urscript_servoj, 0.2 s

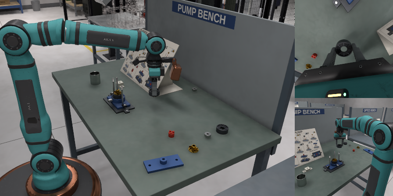R joints 26 -6 106 0 80 8, 537 -232 120, 1 0 -100, 56 83 0, 49. Camera -152 -1163 694, 51 72 -47, 82 -57 0
servoj([0.4537, -0.1134, 1.8574, -0.0002, 1.3890, 0.1381])
rq_move(141)

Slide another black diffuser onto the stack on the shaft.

servoj([0.3859, -0.1921, 1.8829, 0.0013, 1.4521, 0.2668])
rq_move(164)
